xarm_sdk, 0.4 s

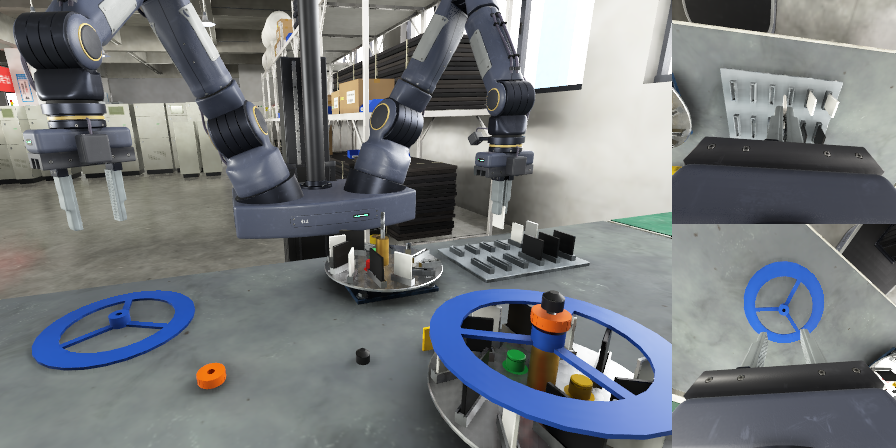R 400 -415 173, 0 0 -100, -61 79 0, 46. L 335 319 99, 0 0 -100, -2 100 0, 3. Base. Camera 976 -228 296, -92 26 -28, 28 96 -3
right.set_servo_cartesian([400.2, -415.3, 172.7, -180.0, -0.3, -142.6])
right.set_gripper_position(358)
left.set_servo_cartesian([335.3, 319.3, 98.6, 179.9, 0.0, -179.0])
left.set_gripper_position(22)
base.move(0.0, 0.0, 0.0)

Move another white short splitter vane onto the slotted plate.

right.set_servo_cartesian([401.0, -415.8, 172.2, -180.0, -0.3, -142.6])
left.set_servo_cartesian([324.6, 210.0, 100.0, 180.1, 0.1, -167.4])
left.set_gripper_position(0)
